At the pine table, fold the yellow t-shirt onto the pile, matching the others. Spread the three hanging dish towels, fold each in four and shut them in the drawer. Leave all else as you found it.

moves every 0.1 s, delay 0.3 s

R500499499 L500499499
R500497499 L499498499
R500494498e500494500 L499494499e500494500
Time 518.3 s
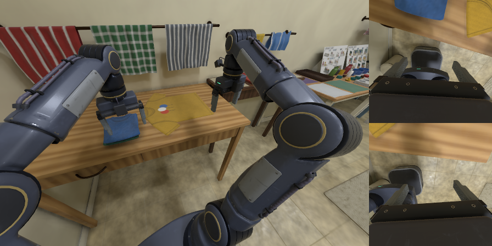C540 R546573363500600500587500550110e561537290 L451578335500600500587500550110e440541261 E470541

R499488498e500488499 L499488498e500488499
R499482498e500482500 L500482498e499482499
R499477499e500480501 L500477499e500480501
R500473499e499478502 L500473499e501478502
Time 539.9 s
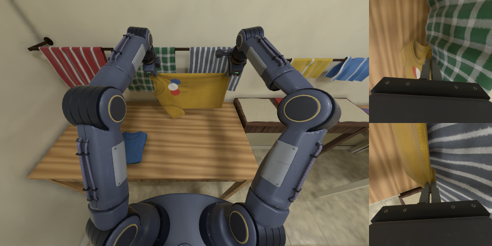C548 R561582409500585553500447585004e575549302 L464582409500585553500447585004e456544301 E500549

hold
hold
R500502496500500500500 L500502496
R500505493 L500505493500500500500
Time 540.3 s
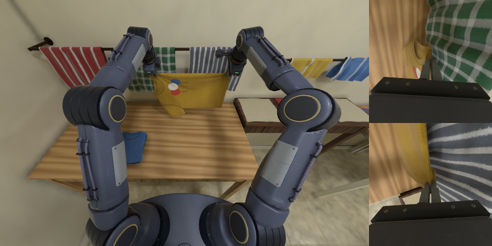C548 R561582409500585553500447585004e575549302 L464582409500585553500447585004e456544301 E500549

R500508489499500500500 L499509489
R499511487 L499511486499500500500
R499513485499500500500 L499513484
R500514483 L499513483499500500500
R500514482 L499514482
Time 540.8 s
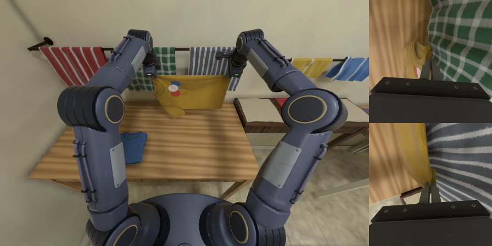C548 R561584407500585553500447585004e576547300 L464584407500585553500447585004e455543298 E500549

R500513482499500500500 L500513482499500500500
R499513482 L499513482
R500512482 L499513482
R500513481499500500500 L499513481499500500500
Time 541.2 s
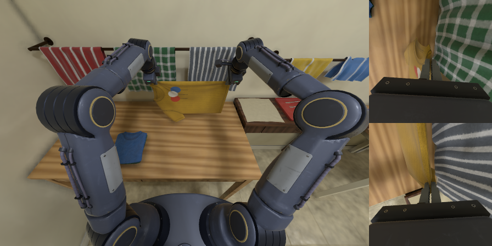C548 R561590401500585552500448585004e579544294 L464590401501586552500448586004e454539293 E500549

R500512481 L500512481
R500513482 L500512482
R499513483 L500513483
R499513483499500500500 L499514483499500500500
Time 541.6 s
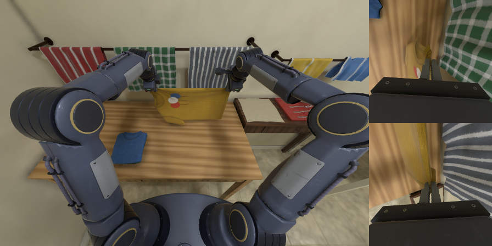C548 R561596394500586551500449586004e581542288 L464596394500586551501449586004e452536287 E500549

R499514483 L499515483
R500514483 L499514483
R500515483 L499515483
R500514483 L499514483
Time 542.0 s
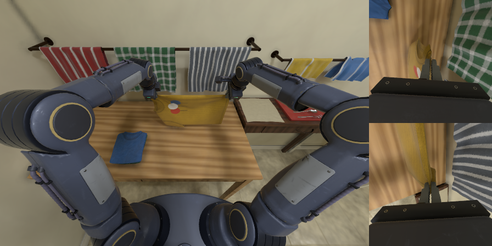C548 R561601387500587550500450587004e582540283 L464602387500587550501450587004e450535282 E500549

R500515484499500500500 L500514484499500500500
R500514484 L500515484
R499515484 L500515484
R499515484 L500515484
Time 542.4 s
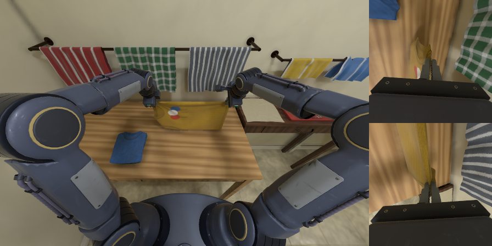C548 R561607382500587550500450587004e583539279 L464607382500587550501450587004e448533278 E500549

R500515484499500500500 L499515484499500500500
R500516484 L499516484
R500515485 L499515484
R499515484 L500516483
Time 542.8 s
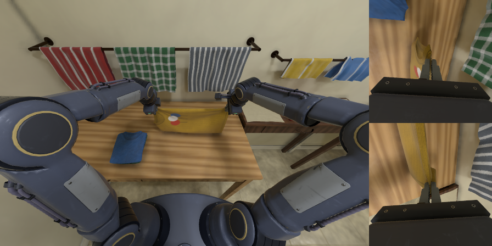C548 R561614375500587549500451587004e583538275 L464614375500587549500451587004e447533276 E500549

R500515484 L500516483
R500516484499500500500 L500516484499500500500
R500515485 L499515485
R499515484 L499515485
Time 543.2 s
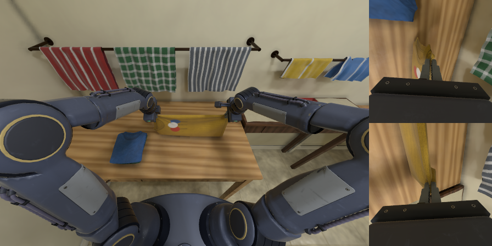C548 R561621369500588548500452588004e583537273 L464621369500588548500452588004e447532273 E500549

R500515483 L499515483
R500515484 L499515483
R500515485499500500500 L500515484499500500500
R499516485 L500516485
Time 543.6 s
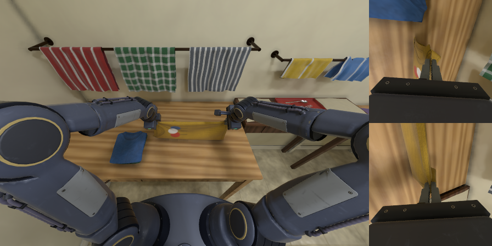C548 R561628362500588547500453588004e584537271 L464628363500588547500453588004e447532272 E500549

R499516484 L500517485
R499516484 L500516485
R500516484499500500500 L499516484499500500500
R500516485 L499515484
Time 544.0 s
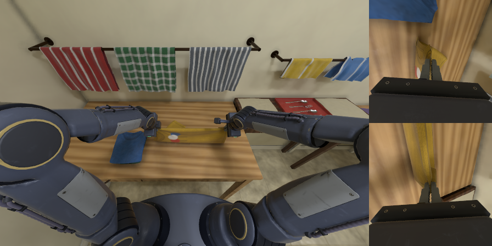C548 R561634356500589546500454589004e583536270 L464634356500589546501454589004e448531272 E500549

R500516485 L499516484
R500516484 L500516484
R500515484499500500500 L500516485
R499515484 L500515485499500500500
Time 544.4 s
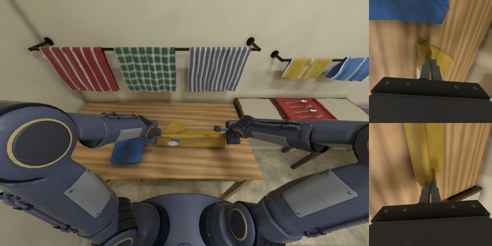C548 R561641351500589546501454589004e583536270 L464641351500589545501455589004e451531272 E500549

R499515484 L499515484
R500515484 L499515484
R500515484 L499515483
R500514484499500500500 L500514484
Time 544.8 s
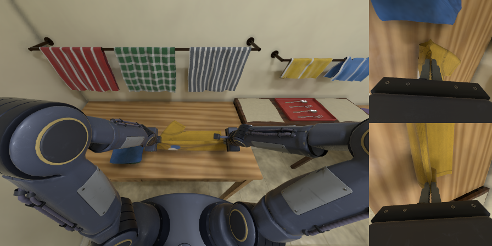C548 R560648344500589545500455589004e582536272 L464648344500589545501455589004e456532273 E500549

R499514483 L500514483499500500500
R500514483 L499514483
R500514482499500499500 L499513482
R500513482 L500513482499500500500
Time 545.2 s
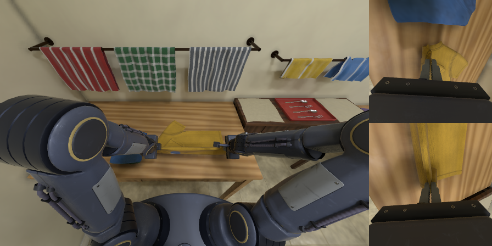C548 R561654339500590544500456590004e581537274 L464654339500590544500456590004e462533275 E500549

R500513482 L500513482
R499511484 L499511484
R499509486 L499509485e517506505
R499507488499500501500 L500507488
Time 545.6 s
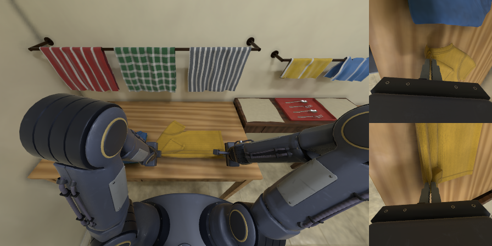C548 R561660331501590543500457590004e582538278 L464660331500590543501457590004e469534278 E500549

R500505492 L500505491499500500500
R500502495500500500500
R499500498
L499500499
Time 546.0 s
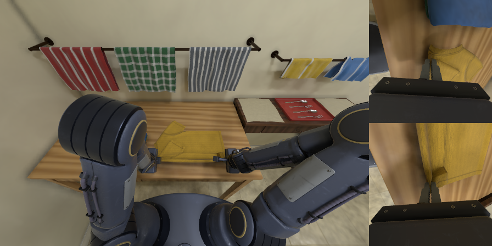C548 R560665325500591543500457591004e585540281 L464665325500590543501457590004e475537280 E500549

hold
hold
R500499499500500500510 L500499499500500500510
hold
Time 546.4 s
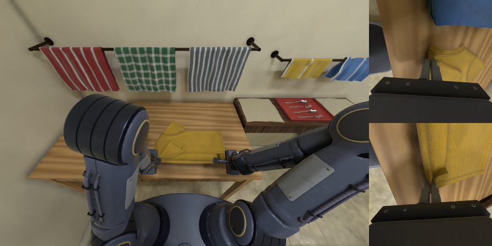C548 R560665324500591542500458591004e586541281 L464665324500591542500458591004e475537281 E500549

hold
R500499499499500500520 L499500499500500500520
R500499498 L499500498
R500499497499500500507 L499499497499500500515
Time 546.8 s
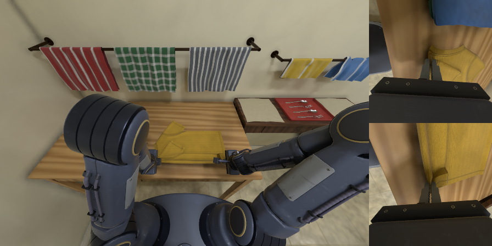C548 R560665324500591542500458591004e586541281 L464665324500591542500458591004e475537281 E500549

R499498496498500500500 L500497496498500500500
R499496495497500499503 L500496496497500500500
R500492493496500499500 L499492493496500500500
R501488491495500500500 L499488491495500500500
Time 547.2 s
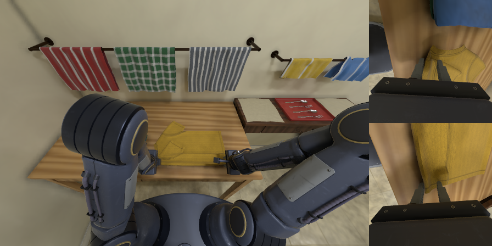C548 R561665324500591541500459591031e585540280 L463665324500591541500459591031e475537280 E500549

R499486491495500500500 L500486491495500500505
R499485493495500500500 L500485493494500500500
R499484494494500500500 L500484495494500500500
R499483496494500500503 L499483496495500500500
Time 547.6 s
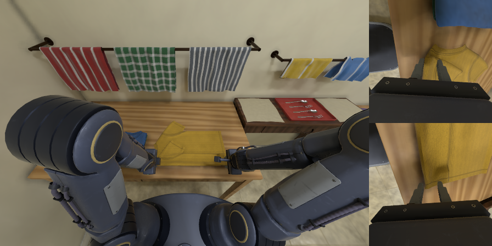C548 R561662321500594535500465594034e582537275 L464662321500594535500465594036e467533275 E500549

R499483499494500500500 L500482499495500500500
R500482503495500500505 L500482503495500500503
R499481507495500501500 L500482508495500500500
R499482509495500501506 L500482510495500500500
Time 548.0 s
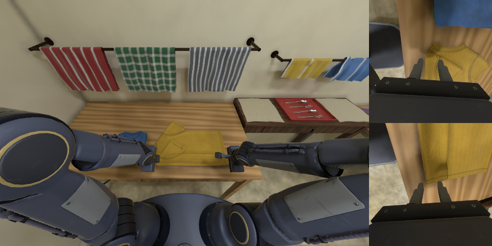C548 R561655320501596528500472596034e582535265 L464655319500596528501472596036e453530268 E500549

R499485510495500500500 L500484511495500500500
R500488510496500500500 L500487510496500500500
R500491509497500500500 L500491508
R500494506 L500494505499500500500
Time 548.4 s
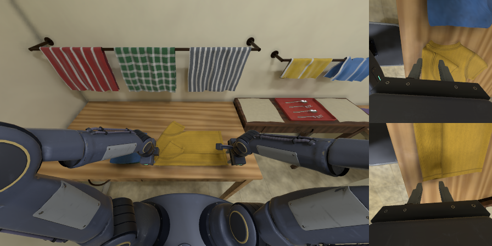C548 R560648323500598521500479598040e583534260 L464648323500598521501479598039e444530264 E500549

hold
hold
L500500499
R500499499
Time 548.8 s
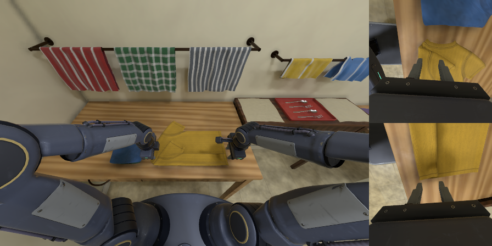C548 R560645326500598517500483598040e582535262 L464644326500598517501483598039e443531265 E500549

R500499502 L501500503
R500499507499500500500 L502500510499500500500
R500500514 L505500519
R501501520498500500500 L507500526498500500500
R501501524498500500500 L509500530498500500500
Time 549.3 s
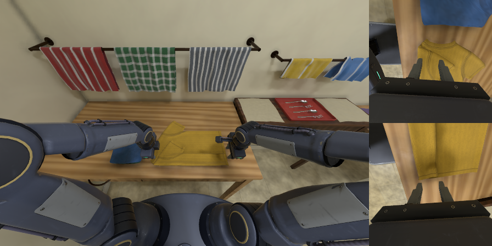C548 R560644327500598517500483598040e582535262 L464644327500599517501483599039e443531266 E500549

R500502526498500500500 L510500534498500500500
R500503527498500500497 L510501536498500500497
R500503526498500500500 L509502535498500500500
R500503525498500500500 L509502534498500500500
